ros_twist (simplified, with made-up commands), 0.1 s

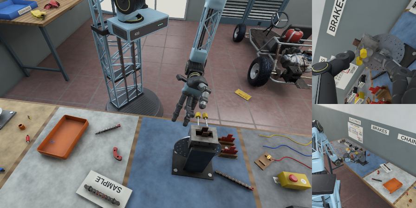R 736 -245 202, 59 -81 0, -34 -25 -91, 40, tips 0 -33 176, 30 123 158, 0 31 178, -30 123 158. Camera 891 -667 676, -45 51 -74, 72 69 3

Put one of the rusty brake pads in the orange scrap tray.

twist: {linear: {x: -0.019, y: 0.043, z: 0.037}, angular: {x: 0.36, y: -0.13, z: -0.26}}
gripper: {position: 0.040}
thumb: {thumb_x: 0.000, thumb_y: 0.000, thumb_z: 0.000}
index: {index_x: 0.000, index_y: 0.000, index_z: 0.000}
middle: {middle_x: 0.000, middle_y: 0.000, middle_z: 0.000}
ring: {ring_x: 0.000, ring_y: 0.000, ring_z: 0.000}
